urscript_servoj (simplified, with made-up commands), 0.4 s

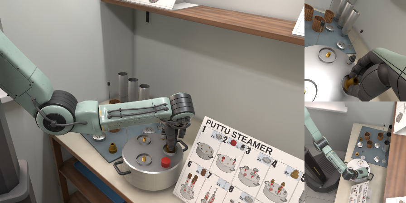R joints 105 28 68 35 -87 -74, 46 -592 136, 0 1 -100, 87 -50 -1, 14, tips 18 40 148, 31 74 150, 8 73 149, -13 49 78. Torso joints 827. Base. Camera -641 -213 752, 80 -35 -49, -38 -92 3
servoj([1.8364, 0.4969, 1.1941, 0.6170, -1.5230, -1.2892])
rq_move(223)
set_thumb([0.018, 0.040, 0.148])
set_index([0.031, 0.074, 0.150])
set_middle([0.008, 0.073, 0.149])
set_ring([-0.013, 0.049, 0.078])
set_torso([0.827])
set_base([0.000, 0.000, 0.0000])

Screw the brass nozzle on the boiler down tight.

servoj([1.7768, 0.3138, 1.4824, 0.3907, -1.2905, -0.6757])
rq_move(255)
set_thumb([0.022, 0.066, 0.140])
set_index([0.029, 0.061, 0.146])
set_middle([0.008, 0.063, 0.145])
set_ring([-0.013, 0.049, 0.073])
set_base([0.000, 0.000, -0.0001])
